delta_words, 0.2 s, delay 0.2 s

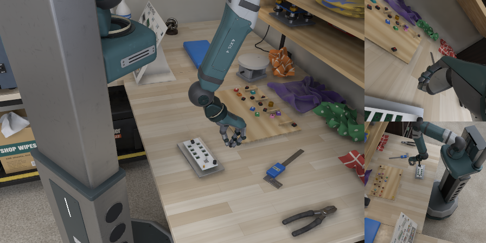R 173 692 827, 0 100 0, 99 0 13, 2, tips 15 37 124, 24 53 125, 6 56 126. Base. Camera 761, 1 59 81, 100 -2 0

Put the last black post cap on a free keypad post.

R left 76 down 5 near 63 cw 11 close 2t500509497i499496498m500495498 B500500500
